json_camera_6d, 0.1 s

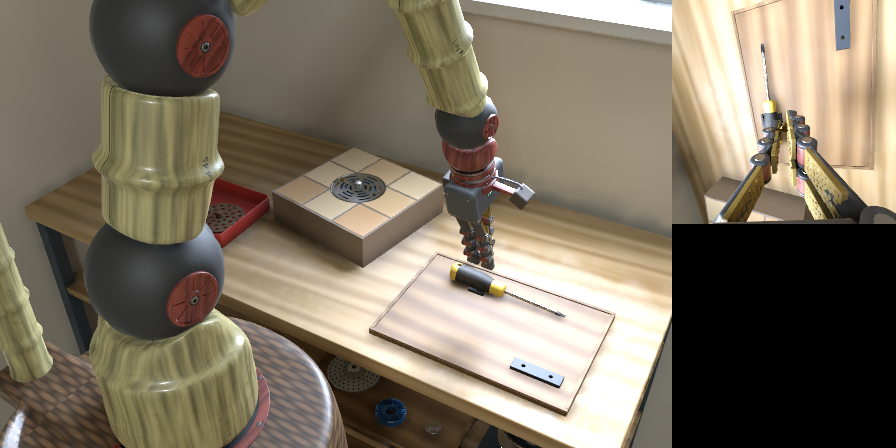R 239 47 1157, 23 68 70, -59 66 -45, 7. Base. Camera 849, -3 -82 -57
{"arm": {"position": [0.239, 0.047, 1.157], "rotation": [0.771, 0.312, -0.555, -0.594, 0.665, -0.453], "gripper": 0.007}, "base": [0.000, 0.000, 0.000]}

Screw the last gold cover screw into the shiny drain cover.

{"arm": {"position": [0.203, 0.012, 1.210], "rotation": [0.951, 0.042, -0.306, -0.233, 0.750, -0.620], "gripper": 0.005}, "base": [0.000, 0.000, 0.000]}
